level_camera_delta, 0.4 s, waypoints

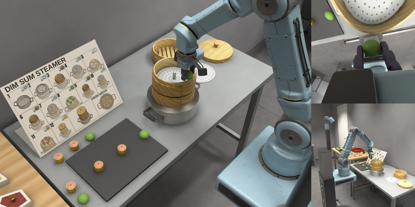R 111 827 975, 0 100 0, 70 0 71, 37. Base. Camera 1085, 0 70 71, 100 -1 0

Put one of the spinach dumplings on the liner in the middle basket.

R487515554500500500499 B500500500
